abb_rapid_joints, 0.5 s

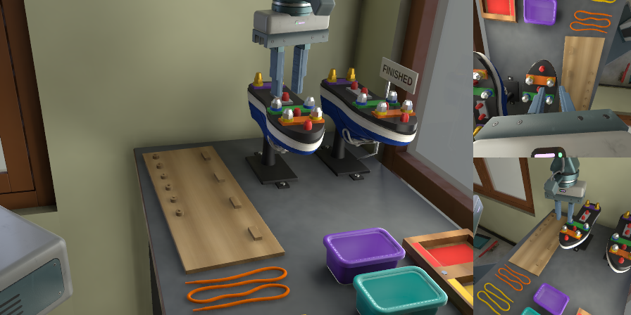R joints 8 31 -18 92 11 58 91, 567 -198 993, 2 -1 -100, -86 51 -2, 27. Torso joints 509. Base. Camera -107 -527 1229, 76 47 -44, 54 -84 3
MoveAbsJ [8.4,31.3,-18.2,91.7,11.1,57.9,90.8], vmax, fine, tool0;
g_MoveTo 27.4;
Set_torso [509.4];
Set_base [0.0,0.0,0.0];

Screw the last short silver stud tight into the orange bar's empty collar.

MoveAbsJ [3.9,16.0,-15.1,108.8,4.6,55.0,79.0], vmax, fine, tool0;
